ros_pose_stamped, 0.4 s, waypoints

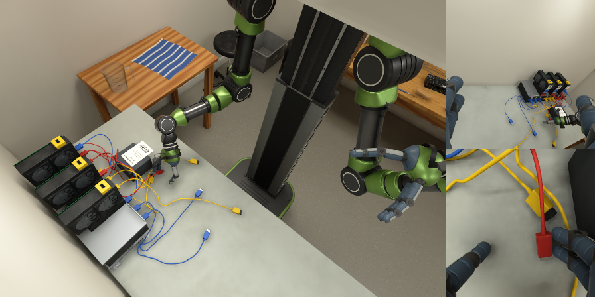R 502 -249 884, 41 -2 -91, -4 -100 0, 71, tips 0 -44 146, 12 44 147, -12 45 147. L 367 352 1425, 81 -50 -29, -40 -85 34, 126, tips 0 75 145, 12 -74 147, -12 -74 147. Base. Camera 804 247 1934, -46 -32 -83, -65 76 7
right_pose: {position: {x: 0.5020, y: -0.2488, z: 0.8839}, orientation: {x: 0.977, y: -0.017, z: 0.211, w: 0.006}}
right_gripper: {position: 0.0709}
right_thumb: {thumb_x: 0.0000, thumb_y: -0.0436, thumb_z: 0.1457}
right_index: {index_x: 0.0115, index_y: 0.0439, index_z: 0.1470}
right_middle: {middle_x: -0.0115, middle_y: 0.0448, middle_z: 0.1472}
left_pose: {position: {x: 0.3675, y: 0.3517, z: 1.4255}, orientation: {x: 0.801, y: -0.076, z: 0.532, w: 0.263}}
left_gripper: {position: 0.1261}
left_thumb: {thumb_x: 0.0000, thumb_y: 0.0752, thumb_z: 0.1454}
left_index: {index_x: 0.0115, index_y: -0.0741, index_z: 0.1465}
left_middle: {middle_x: -0.0115, middle_y: -0.0741, middle_z: 0.1465}
base: {forward: 0.0000, left: 0.0000, turn_left: 0.000}

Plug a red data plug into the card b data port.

right_pose: {position: {x: 0.5020, y: -0.2488, z: 0.8838}, orientation: {x: 0.978, y: -0.016, z: 0.210, w: 0.005}}
right_gripper: {position: 0.0484}
right_thumb: {thumb_x: 0.0000, thumb_y: -0.0321, thumb_z: 0.1457}
right_index: {index_x: 0.0115, index_y: 0.0324, index_z: 0.1470}
right_middle: {middle_x: -0.0115, middle_y: 0.0315, middle_z: 0.1472}
left_pose: {position: {x: 0.3674, y: 0.3518, z: 1.4255}, orientation: {x: 0.801, y: -0.076, z: 0.532, w: 0.263}}
